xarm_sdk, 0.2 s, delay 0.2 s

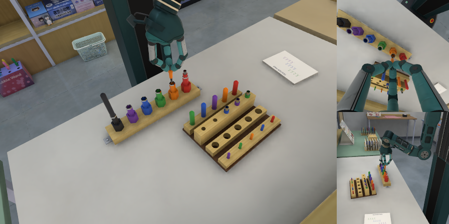R 324 -151 156, 0 0 -100, 3 100 0, 5, tips 0 -10 152, 7 4 152, -11 7 153. Camera 746 -411 546, -56 31 -77, 59 80 -11
arm.set_servo_cartesian([323.9, -150.9, 155.9, -179.7, -0.2, 178.1])
arm.set_gripper_position(26)
arm.move_thumb(0.0, -10.0, 152.2)
arm.move_index(7.3, 4.2, 151.7)
arm.move_middle(-11.5, 6.6, 152.7)

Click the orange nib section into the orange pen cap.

arm.set_servo_cartesian([323.3, -150.3, 153.4, -179.7, -0.2, 178.1])
arm.set_gripper_position(0)
arm.move_thumb(-1.0, -1.7, 147.7)
arm.move_index(-0.4, 1.5, 147.8)
arm.move_middle(1.8, -4.2, 144.2)
